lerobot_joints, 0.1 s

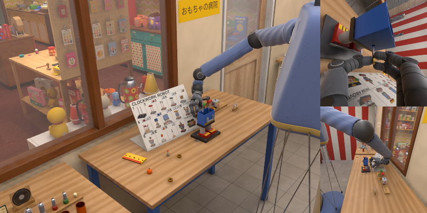R joints 65 54 -99 82 -49 59 32, 643 -251 113, -33 88 -34, 23 43 87, 0, tips 0 -12 158, 15 9 160, -15 10 160. Torso joints 890. Base. Camera 20 1373 1000, 43 -80 -42, -89 -46 -5
{"j1.pos": 65.0, "j2.pos": 53.9, "j3.pos": -98.7, "j4.pos": 81.9, "j5.pos": -48.7, "j6.pos": 58.8, "j7.pos": 32.2, "grip.pos": 0, "thumb_x.pos": 0.0, "thumb_y.pos": -12.2, "thumb_z.pos": 157.7, "index_x.pos": 15.2, "index_y.pos": 9.4, "index_z.pos": 159.7, "middle_x.pos": -15.2, "middle_y.pos": 9.8, "middle_z.pos": 159.5, "t1.pos": 890.0, "forward.pos": 0.0, "left.pos": 0.0, "turn_left.pos": 0.0}

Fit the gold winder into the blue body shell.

{"j1.pos": 64.9, "j2.pos": 54.0, "j3.pos": -99.2, "j4.pos": 81.9, "j5.pos": -47.6, "j6.pos": 59.6, "j7.pos": 32.2, "grip.pos": 0, "thumb_x.pos": 0.0, "thumb_y.pos": -8.0, "thumb_z.pos": 155.5, "index_x.pos": 15.2, "index_y.pos": 4.6, "index_z.pos": 157.1, "middle_x.pos": -15.2, "middle_y.pos": 6.4, "middle_z.pos": 157.8, "t1.pos": 889.9, "forward.pos": 0.0, "left.pos": 0.1, "turn_left.pos": 0.0}
